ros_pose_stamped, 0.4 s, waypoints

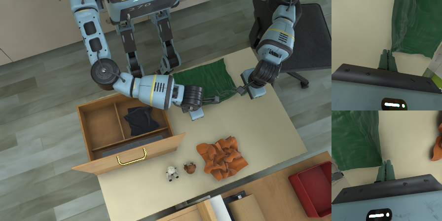R 554 19 862, -7 14 -99, 100 -1 -7, 2. L 553 249 864, -8 -12 -99, -100 1 8, 2. Base. Camera 902 -242 2017, -31 13 -94, 35 94 1
right_pose: {position: {x: 0.5544, y: 0.0191, z: 0.8616}, orientation: {x: -0.711, y: -0.699, z: -0.024, w: 0.076}}
right_gripper: {position: 0.0018}
left_pose: {position: {x: 0.5527, y: 0.2491, z: 0.8636}, orientation: {x: 0.703, y: -0.707, z: 0.015, w: 0.072}}
left_gripper: {position: 0.0017}
base: {forward: 0.0000, left: 0.0000, turn_left: 0.000}

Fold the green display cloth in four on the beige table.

right_pose: {position: {x: 0.6141, y: 0.0188, z: 0.8308}, orientation: {x: -0.707, y: -0.703, z: -0.070, w: 0.032}}
right_gripper: {position: 0.0003}
left_pose: {position: {x: 0.6119, y: 0.2492, z: 0.8314}, orientation: {x: 0.700, y: -0.711, z: 0.060, w: 0.025}}
left_gripper: {position: 0.0000}
base: {forward: 0.0001, left: 0.0000, turn_left: 0.000}
